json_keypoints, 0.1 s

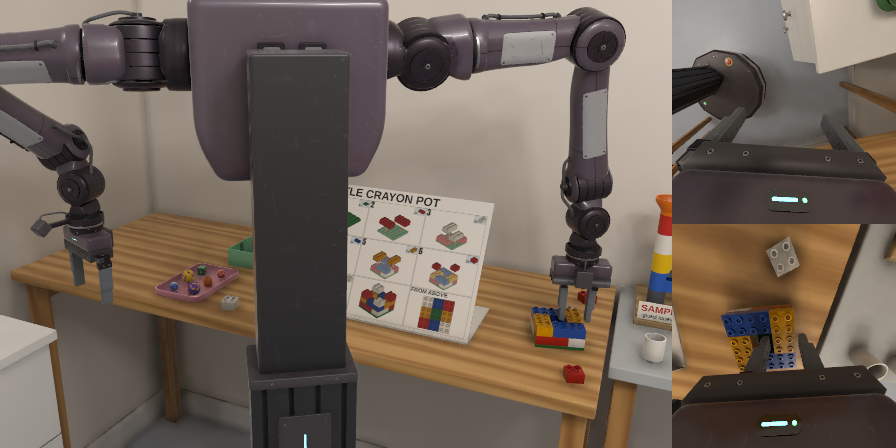R 124 -601 56, 0 0 -100, -32 -95 -1, 40. L 232 366 134, 0 0 -100, 82 57 0, 110. Base. Camera -1033 104 663, 94 -16 -31, -17 -99 1
{"right": {"points": [123.3, -601.7, 175.9, 133.6, -572.7, 56.1, 114.1, -629.7, 55.8]}, "left": {"points": [232.8, 365.6, 254.1, 285.7, 403.2, 134.1, 178.9, 329.1, 134.2]}, "base": [0.0, 0.0, 0.000]}

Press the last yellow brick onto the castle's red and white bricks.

{"right": {"points": [129.1, -603.7, 188.3, 137.1, -581.9, 68.4, 122.4, -624.8, 68.2]}, "left": {"points": [232.7, 365.7, 254.0, 285.5, 403.4, 134.0, 178.8, 329.2, 134.1]}, "base": [0.0, 0.1, 0.000]}
